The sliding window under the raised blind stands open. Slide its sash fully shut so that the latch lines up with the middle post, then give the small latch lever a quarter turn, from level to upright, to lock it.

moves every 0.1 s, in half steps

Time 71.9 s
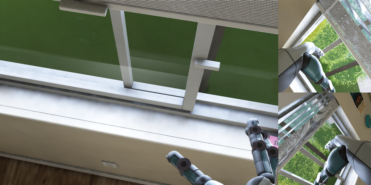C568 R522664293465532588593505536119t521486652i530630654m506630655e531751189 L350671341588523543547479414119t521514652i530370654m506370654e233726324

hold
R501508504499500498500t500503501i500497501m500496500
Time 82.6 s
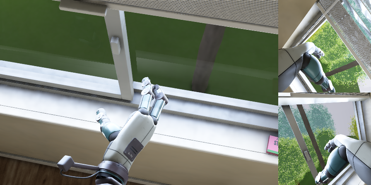C568 R481712331481554582586469541105t521495653i530621655m506621654e541765224 L350671341588523543547479414119t521514652i530370654m506370654e233726324

hold
hold
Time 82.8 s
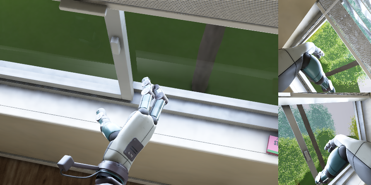C568 R481712331481554582586469541105t521495653i530621655m506621654e541765224 L350671341588523543547479414119t521514652i530370654m506370654e233726324

hold
hold
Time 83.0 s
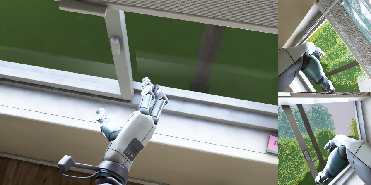C568 R481712331481554582586469541105t521495653i530621655m506621654e541765224 L350671341588523543547479414119t521514652i530370654m506370654e233726324

hold
hold
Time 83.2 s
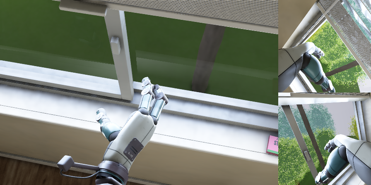C568 R481712331481554582586469541105t521495653i530621655m506621654e541765224 L350671341588523543547479414119t521514652i530370654m506370654e233726324

done
